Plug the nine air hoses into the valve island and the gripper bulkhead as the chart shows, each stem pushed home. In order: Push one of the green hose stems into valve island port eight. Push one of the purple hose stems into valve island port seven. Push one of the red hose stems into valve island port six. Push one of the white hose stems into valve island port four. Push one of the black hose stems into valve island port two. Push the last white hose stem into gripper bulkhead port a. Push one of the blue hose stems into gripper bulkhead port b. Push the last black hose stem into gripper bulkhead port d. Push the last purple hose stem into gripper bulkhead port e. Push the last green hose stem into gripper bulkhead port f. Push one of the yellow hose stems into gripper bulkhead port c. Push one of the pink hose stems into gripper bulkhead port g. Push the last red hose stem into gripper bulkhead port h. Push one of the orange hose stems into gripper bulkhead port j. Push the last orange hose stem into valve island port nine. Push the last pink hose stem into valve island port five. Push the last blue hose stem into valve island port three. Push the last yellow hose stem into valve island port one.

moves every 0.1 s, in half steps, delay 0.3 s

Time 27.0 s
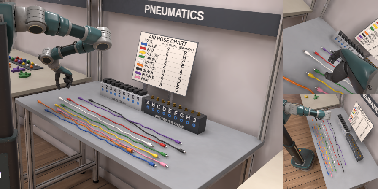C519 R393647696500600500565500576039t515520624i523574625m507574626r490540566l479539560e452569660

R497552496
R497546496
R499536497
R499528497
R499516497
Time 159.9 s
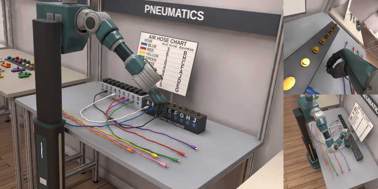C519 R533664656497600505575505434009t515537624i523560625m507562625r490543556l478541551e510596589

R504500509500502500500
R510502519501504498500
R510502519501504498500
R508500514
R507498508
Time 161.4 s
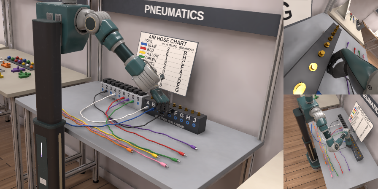C519 R536665659498600505573505432009t515537625i523560626m507562625r490543556l478541551e510598593

R504498505
R502498505
hold
Rt505516494i499490497
hold
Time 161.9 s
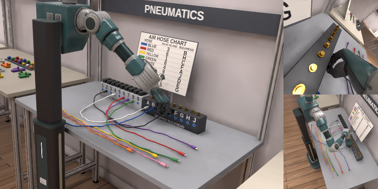C519 R536665659497600505573505432009t514537624i523560626m507562625r490543556l478541551e511598593

hold
R496498500
R493498496
R495500497
R497504501
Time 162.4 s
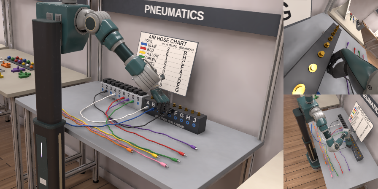C519 R536665659497600505573505432009t515537624i524560626m507562625r490543556l478541551e511598593

R500502504
R502500505
R503498504
hold
hold
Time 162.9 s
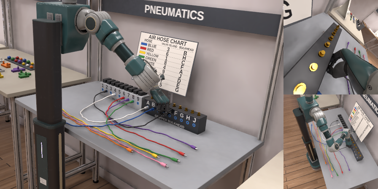C519 R536665660497600505573505432009t515537624i524560626m507562625r490543556l478541551e510598593

R503498504
R505498507
hold
Rt507516494m499493497
hold
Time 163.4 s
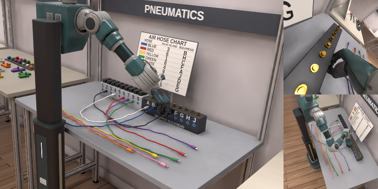C519 R537665660497600505573505432009t514537624i524559626m507562625r490543556l478541551e510598594

hold
R500496504494506506500t508523490i498488495m499490496
R499494506489510512500t508525490i497487495m500489496
R504494514495514504500t507525489
R510496519504516493500
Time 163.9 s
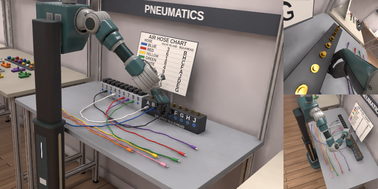C519 R537665660497600504573505432009t514537624i524559626m506562625r490543556l478541551e510599594

R511496517507512492500
hold
hold
R503496504496492503500t507519493i499489496m499492496
R500498496494484506500t502506498i500496499m500497499
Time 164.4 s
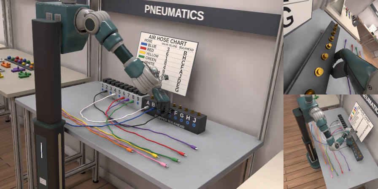C519 R537665662495600503565505424008t514537624i523560626m506561625r490543556l478541551e510602599

R493500487500484500500t499500500i500501500m500501500
R487502482509488491500t499499500m500502500
R488504484t499499500i499502500m500502500
Rt499498499i499502500m500503500
Ri500502500m500501500
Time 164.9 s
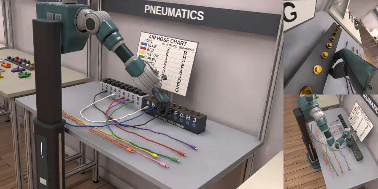C519 R537665660495600502572505430011t515535625i523561626m507562625r490543556l478541551e510600597

Rm500499500
Rm500498500
hold
Rt501499501i501498500r500498505l500499504
Rt501503501i501494500m500496501r500497511l501498509
Rm500496500
Rt501505500i500493499m500495500
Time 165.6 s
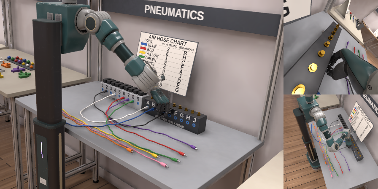C519 R536666659496600504573506431015t514533624i523563626m506563625r490543556l478541551e510599593

Rt501500499i500498499m500494499r500500501l500500501
Rm500495500
Rt501514496i499492498m499496498r500500499l500500499
Rt503530489i497486495m499491495r500500497l500500497
Rt504532487i497484494m499488493l501500497
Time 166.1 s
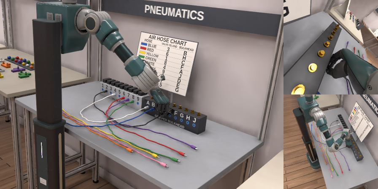C519 R536666659496600504573506431010t515533625i524559626m507558626r490540566l479539560e510599593

R497498501t504530487r500500497
R498496503r500500497l501501497
R503496511501504498500t504531486i496483493
R507494520501506498500t505534483i495481492m499484491r500500497l500500498
R512494527501508498500t506538481i494479491m499482490r500500497l500500498e507508524
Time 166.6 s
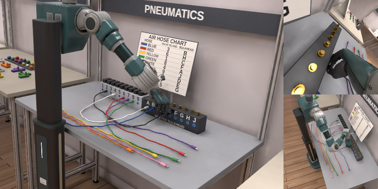C519 R536666659496600504573506431007t514536624i525558626m506557625r490540563l479539557e510599593

R519492536503508499500t507540479i494478490m498481489l500500498
R520492534504506497500r500501498l500501498
Rt510539479m501479489r500501498l500501498
Rm498478488
hold
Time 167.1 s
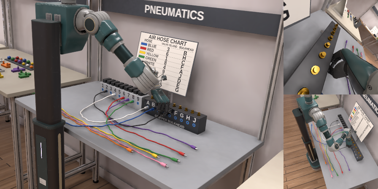C519 R537665660496600503568505427005t510538624i528557626m504559626r490540559l479540553e510601598

Rr499501499l500501499
R513492530
R512490536505498498500
R512488536i491478490r500502499
hold
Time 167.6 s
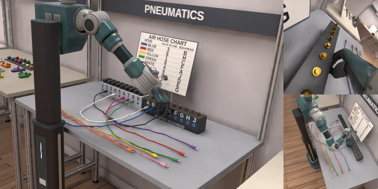C519 R537665660496600503566505425005t509538624i529557626m507560626r490541557l478541551e510602599

hold
Rt514537480i497474489
R506492522504496497500
hold
R507494513501488498500
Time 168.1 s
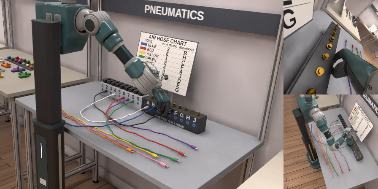C519 R538665662496600503566505425006t507540623i520560627m507562627r490543555l478542551e510602600

R506498501501480498500
R501498494500480500500
R498498492
R497498494
hold
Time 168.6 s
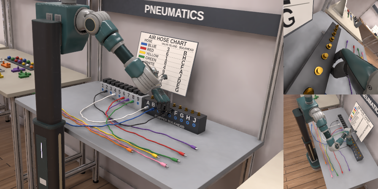C519 R537665662497600505569506428006t508539623i523560627m508561627r490543555l478542551e510601597

hold
hold
R498498499t508535482i496477490m497479489
R500498500t503517494i498489497m498490496
Rt501500500i501500500m501500500
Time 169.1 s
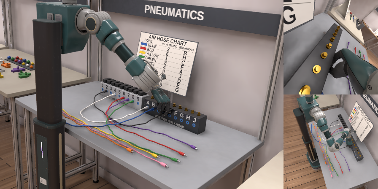C519 R537665661497600506572506431006t510539624i524559627m508561627r490543555l478542551e511599595

R495496493t502500500i504501500m503502500
R491484491t501500500i501502500m502503500
R485470485t500500499i501502500m501503500
R475456475500506500500t500498499i501504500m501504500
R463448463500512500500t502491500i500508499m499507499r500498504l500498504
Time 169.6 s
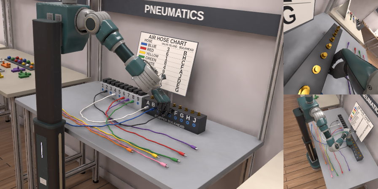C519 R537665661497600505573506432011t511535625i522560627m507561627r490543555l478542551e511599595

R458448449500518500500t503487501i500511499m499510499r500499503l500499503e502466460
R459456438498528499500t503487501i500510499m498509499r500498506l501498505e499464456
R484472429498538499500t502492500m499505499e494470458
R513488427497546501500l500500502e491474458
R537500425497552501500t501498500i500500499r500500502l500500502
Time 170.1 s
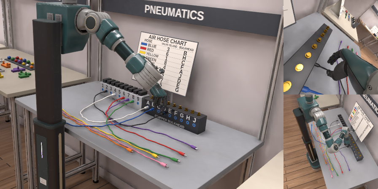C519 R530654652497600505567506426026t512528624i523569626m508570626r490542558l478540553e511593587

R554506425497552501500t501499500r500500502
R558508425498550499500r500500502
R556508424498550499500r500500502l500500502
R556508424498550499500r500500502
R556510424497550498500e495498493
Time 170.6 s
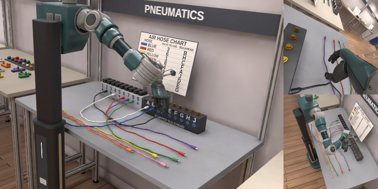C519 R536651632499600504530505405040t515520624i523574625m507574625r490541563l478539557e509586576

R556510424496550500500l501500501
R559508423497550501500
R558506425498550499500
R555508425498550499500
R553510429498552499500
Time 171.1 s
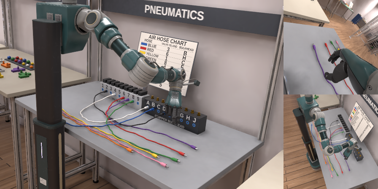C519 R552654611500600503483503402040t515520624i523574625m507575625r490541566l478539559e506586573

R549516436497552498500
R535528453497538498500
R519542470498522499500
R508546486498514499500
R499540497498510499500
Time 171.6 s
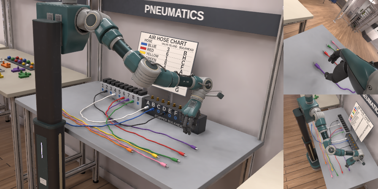C519 R568657591500600502438502421040t515520624i523574625m507575625r490541566l479539560e510588579

R495522502
hold
hold
hold
hold
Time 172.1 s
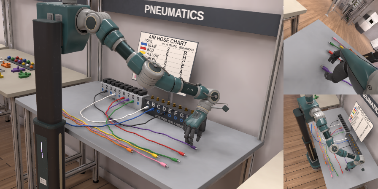C519 R571668587500600501428501431040t515520624i523574625m507575625r490541566l479539560e513592588

R499510502500494500500t500505500i500496500m500495500
R500520504500488500500
R500524504500490500500t500505500m500495500
R497522501t500504500i500496500m500495500
R496518500t500504500m500495500
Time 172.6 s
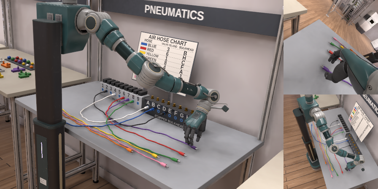C519 R571669587500600501429501429038t515521624i523573625m507573625r490541566l479539560e513592588

R496514500t500504500i500497500m500495500
Rt500504500i500497500m500495500
R496502500t500504500i500497500m500495500
Rt500504500i500497500m500495500
Rt500505500i500497500m500495500
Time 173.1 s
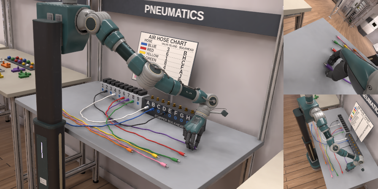C519 R572675588500600501433500426023t515528624i523567625m507565625r490541566l479539560e513594592

Rt500506500i500497501m500495500
Rt500507499i500496500m500495500
Rt500503499i500495500m500499500
Ri500494500
hold
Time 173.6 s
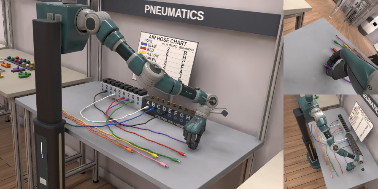C519 R572675588501600501433501426014t515531625i523563625m507557625r490541566l479539560e514594593

Rt501505499i500499499m499497499
Rt501512497i500498498m499494498r500500498l500500498
Rt502518495i499495498m499492497r500500497
Rt502520494i499493498m500492496l501500497
Rt502518494r500500497
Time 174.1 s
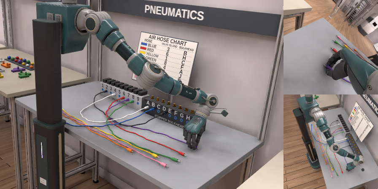C519 R572675588500600501433501426011t514531625i524557626m506557626r490541566l479539560e514594593

Rm500491496r500500497l501500498
Ri498493497l500500498
Rr500500497l500500498
hold
R494500499r500501497l500501498
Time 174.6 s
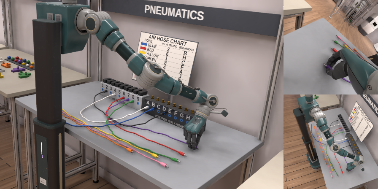C519 R572675588500600501433501426009t515533624i524557625m507556626r490540561l479539556e514594593

R494492499
R493482501
R490466506501498498500r499501498l500501498
R483454511501494498500e492480461
R472446521500486500500e488476452
R463444530500478500500
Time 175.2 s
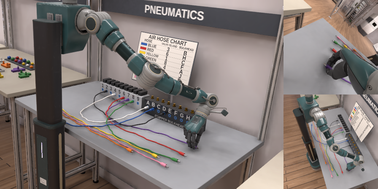C519 R572673588500600501432501426009t515533624i523558625m507556626r490541558l479540553e513594591

R457452536502470501500r500501499
R454466538502464501500
R451484543502458501500
R448496544502452501500
R449502542502450501500
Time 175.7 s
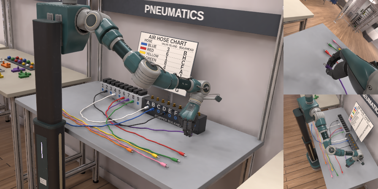C519 R564660594501600501446502416009t515533624i523558625m507556626r490542556l478541551e508588577

R449504542502452501500e494484483
R450504545502452501500
R450502545502452501500
R451502543502452501500
R451502543502450501500
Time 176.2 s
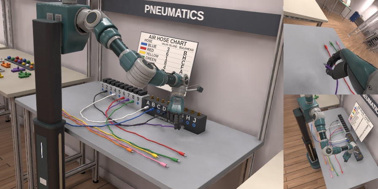C519 R551658606501600502486503401009t515533624i523558625m507556626r490543556l478541551e504585570

R450502545503450502500t500517494m498491495e509480496
R450502545503452502500e513480501
R451502543502452501500
R452502544502452501500
R460502547502452501500
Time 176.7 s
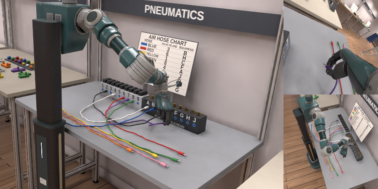C519 R538659618499600504533504406009t515533624i523558625m507556626r490543556l478541551e504581568

R471504548502454501500
R499508552502472501500
R523512557500490500500
R542514560500496500500
R549514560503498499500e511536545
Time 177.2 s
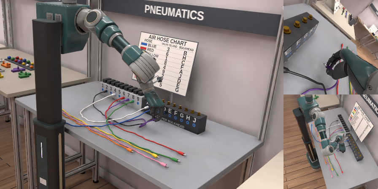C519 R527660630497600504571505429009t514533624i523558625m506556625r490543556l478541551e507580570

R547512551503498499500
R535510540
R518504521
hold
hold
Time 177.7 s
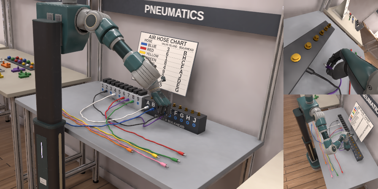C519 R538664646496600504575506434009t514533624i523558625m506556625r490543556l478541551e509591581

hold
hold
R507502508500492500500
R515502518497484501500
R515500518497488501500
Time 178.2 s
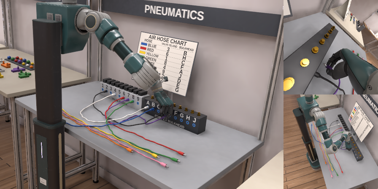C519 R540664648496600505575506434009t514533624i523558625m506556625r490543556l478541551e509593584

R509498512
R505500507
R503500506
R502498505
hold
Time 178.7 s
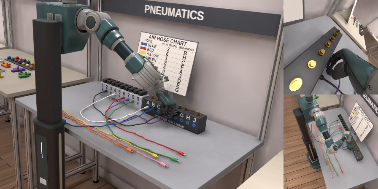C519 R544665652496600503580505440009t514533624i523558625m506556625r490543556l478541551e511593586

hold
R503498504
R505498507
hold
hold
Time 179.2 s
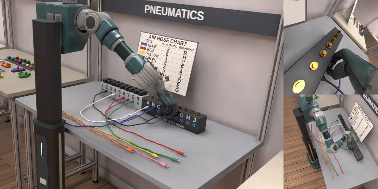C519 R544665653496600503580505440009t514533624i523557625m506556625r490543556l478541551e511594587

R484498487
R471498470
R473500474
R487498490
hold
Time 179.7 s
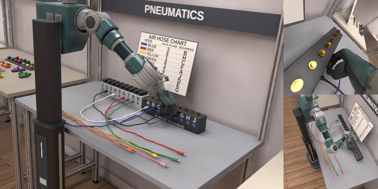C519 R543665651496600503580505440009t514533624i523557625m506556625r490543556l478541551e510594586

hold
R503500506503504499500
R509500512506506497500
R510500515505504496500
R508500511
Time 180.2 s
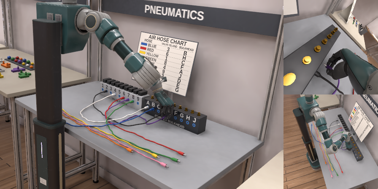C519 R541665649496600503580505440009t514533624i523557625m506556625r490543556l478541551e510592584

R507498508
R505498507
hold
hold
hold
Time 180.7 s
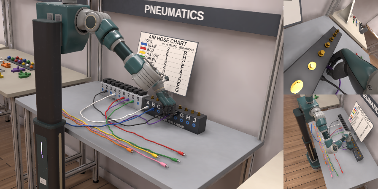C519 R544665652498600506578506438009t514533624i523557625m506556625r490543556l478541551e510594586

R506498510504516497500t502524491i499490496m500487493r500501500e500510516
R512498520506528494500t503525490m500486492e497524530
R510498519505522496500
hold
hold
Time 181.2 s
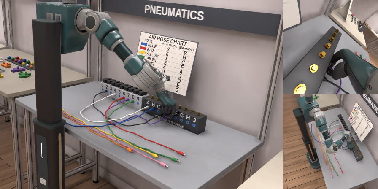C519 R545665653499600507573506432008t512533624i523556624m507556625r490543556l478541551e509595587

R503498504499492502500t505519494i498493498m497488495
R497498496495486504500t502506498i499498499m498496498
R490502492495490504500t499500500i500501500m500501500
R484504489496496503500t499499500m501501500
Rt499499500i500501500m501502500
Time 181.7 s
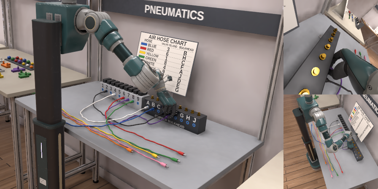C519 R545665654499600508570506429008t512534624i523556624m509557625r490543556l478541551e509598590

R490500494499500502500t499498500i500501500m500502500
R495500497t499498499i500502499m500502499
hold
Rt500500499
Rt504503501i500501501m497496500r500497510l501498509
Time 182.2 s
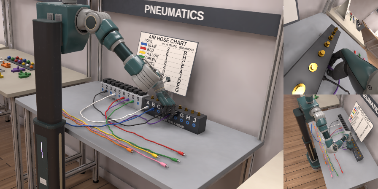C519 R543666652497600505573506432014t512531624i524560625m509560626r490543556l478541551e509596588

Rt504504501i500499501m497495500
Rm498495500
Ri500496500m499495500
Rt501500500i500496500m499500500
hold
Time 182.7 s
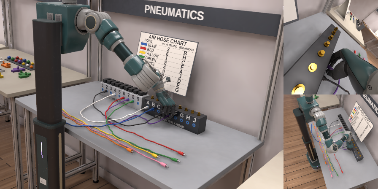C519 R543666652497600505573506432012t514532624i524560625m507558625r490540565l479539559e509596588

R497498501t501509498i499498499m500495498l500500499
Rt503525491i498491496m499488494r500500498l500500497
Rt505537482i497484492m499482490r500500497
Rt506539479i497482492m499480489r500500497l501500497
Rr500500497l501501498
Rr500500497l501501498
